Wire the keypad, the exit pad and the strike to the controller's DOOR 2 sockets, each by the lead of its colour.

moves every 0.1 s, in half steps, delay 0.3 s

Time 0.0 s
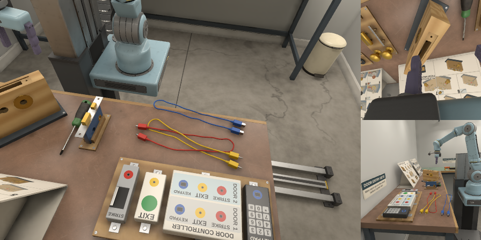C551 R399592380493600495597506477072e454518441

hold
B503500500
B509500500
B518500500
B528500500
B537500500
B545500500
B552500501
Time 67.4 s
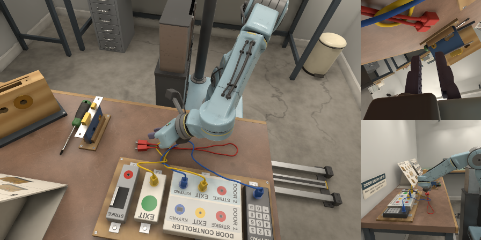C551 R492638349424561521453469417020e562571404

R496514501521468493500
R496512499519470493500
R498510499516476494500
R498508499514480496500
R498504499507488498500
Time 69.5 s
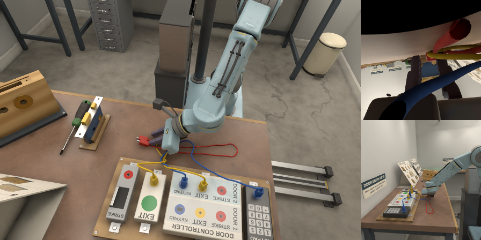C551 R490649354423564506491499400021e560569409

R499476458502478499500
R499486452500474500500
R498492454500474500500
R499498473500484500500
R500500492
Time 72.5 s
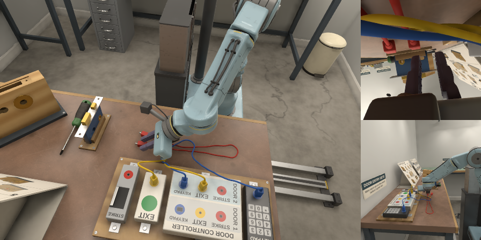C551 R483644344424564499501500400020e558570406

R508502502
hold
hold
R487510503500496500500
R474522503500494500500
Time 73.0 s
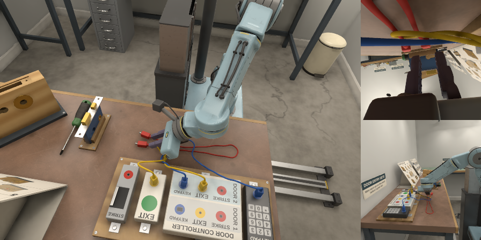C551 R490644347424564510486500401020e560570406

R470524504500496500500
R474522503
R478518504
R485514502
R491508502
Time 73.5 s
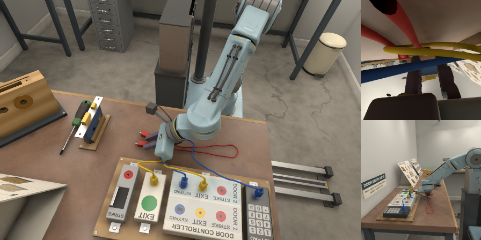C551 R485648347424564508489500401020e559571404

hold
hold
R496502499500500500480
hold
R498502501
hold
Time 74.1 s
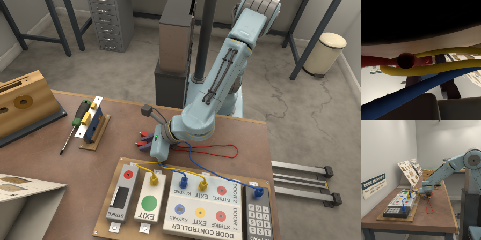C551 R483650348424564508490500401020e557572402

hold
hold
hold
hold
R500482500494506486500
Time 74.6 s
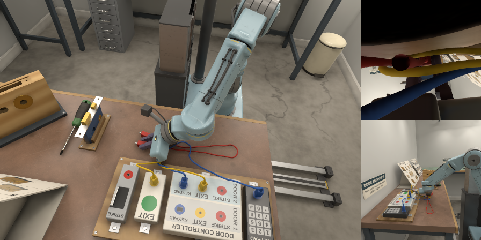C551 R482650348424564508490500401014e557572402

R502460501487512472500
R502446499484512467500
R504444493484512468500
R503442490482512468500
R503440488482514468500
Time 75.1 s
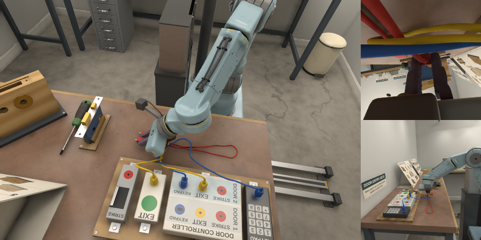C551 R483644348434574507484495401014e556571405

R502442486484514467500
R500444484484512467500
R498446479484512468500
R497446474484514468500
R494450469484514468500
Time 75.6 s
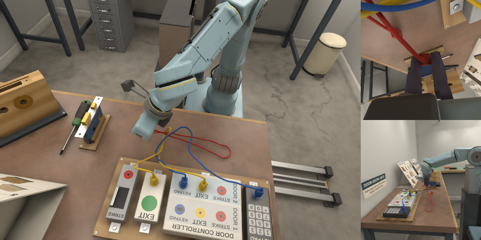C551 R483629345460592501469487406014e551569410

R491452464482512468500
R488462455483512466500
R487474449484514467500
R484494446484514468500
R486514446484514468500
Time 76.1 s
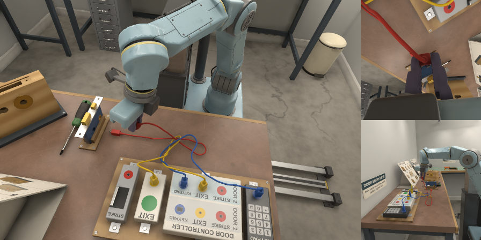C551 R482615337485598490455485412014e542573405

R488534453484514468500
R492546462482512468500
R497552474482512468500
R500556479484514468500
R502554486484514467500
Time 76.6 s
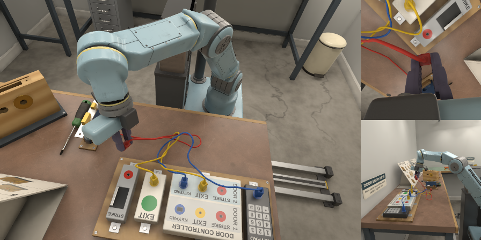C551 R479616323513596476440488421014e528584393

R502546492484512468500
R501534496485512473500
R503522497489510478500
R502510499493504488500
hold
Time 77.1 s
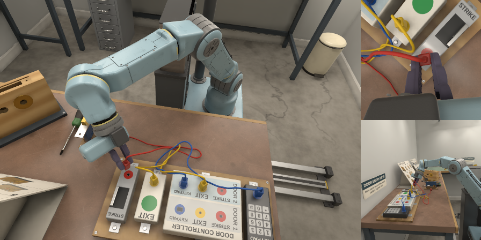C551 R479631318539581457428498431014e521587394

R500500500500500500500
hold
hold
R501506498
R499512498
R499514498
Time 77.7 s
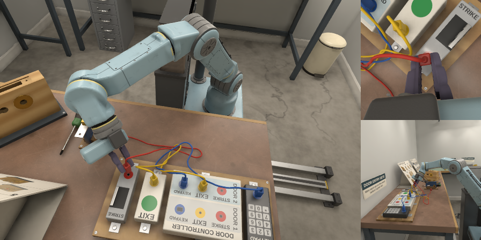C551 R479633318544576452426500433014e519587395

R500512500
R500512500
R500512500
hold
hold
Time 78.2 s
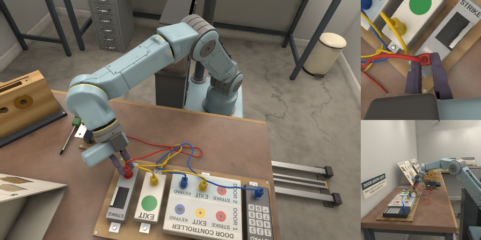C551 R479636317544576452426500433014e519587394

hold
R500510500
R500518500
R500522500
R500524500
R500518500
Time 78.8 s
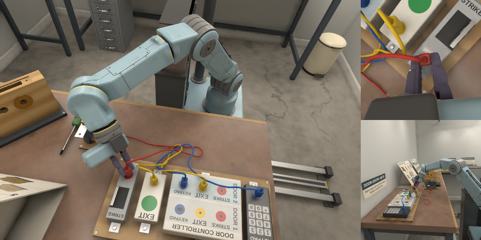C551 R479637317543576452426500433014e519587394

hold
R500512500
R500506500
R500502500
R500498500
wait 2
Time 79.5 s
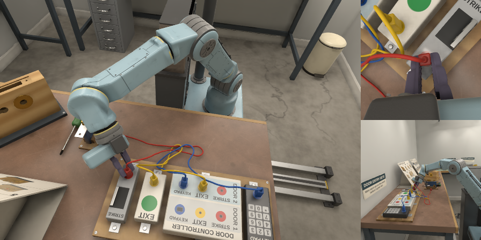C551 R479638317544576452426500433014e518588394

hold
R500498500500500500510
R500498500500500500506
hold
hold
R500498500
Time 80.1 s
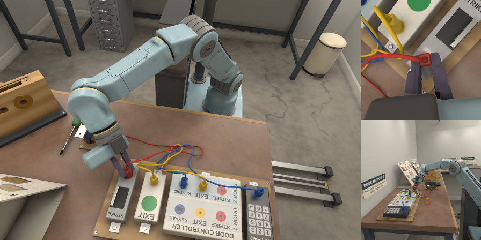C551 R479638317544576452426501433016e518588394

R498492506
R494484513
R483472522
R478462527501500502500
R478466525509496513500
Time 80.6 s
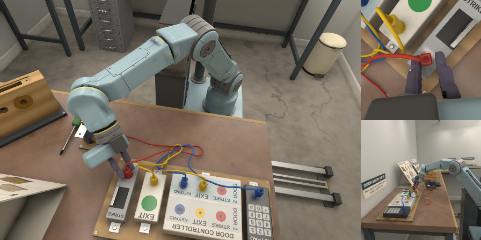C551 R479637318544576452426501433020e519587395

R486476521516492525500
R488486521519490530500
R488486530519490530500
R488496534521490531500
R490502537520490533500
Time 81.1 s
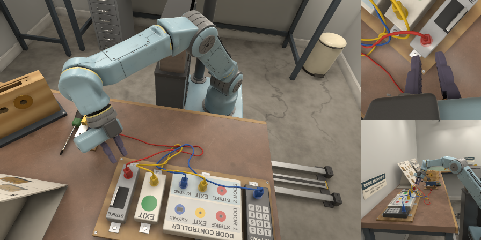C551 R474630323539581457427498431020e519586397

R492506537520490533500
R492510535521490531500
R495512534519490530500
R494514536519490530500
R495516534521490531500
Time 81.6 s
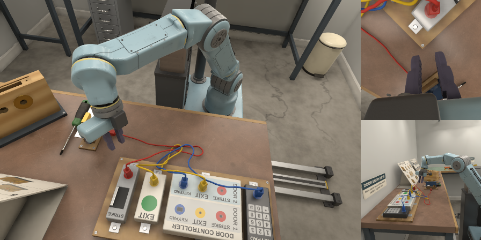C551 R471628333513597477437490423020e526581398

R493518531520490533500
R493518531520490533500
R493516531521490531500
R494518528521490531500
R494518528519490530500
